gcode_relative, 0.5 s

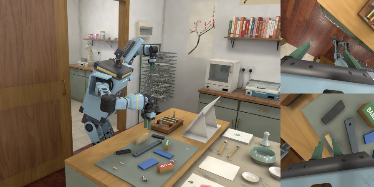R 425 -309 100, 0 1 -100, 80 -60 0, 30. L 305 373 402, 0 0 -100, 0 -100 0, 110. Base. Camera 717 -1746 742, -23 94 -26, 97 25 4

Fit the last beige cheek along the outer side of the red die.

T1 G91 G1 X-18.5 Y-46.1 Z-21.0 A-0.4 B0.4 C12.9 S30.2
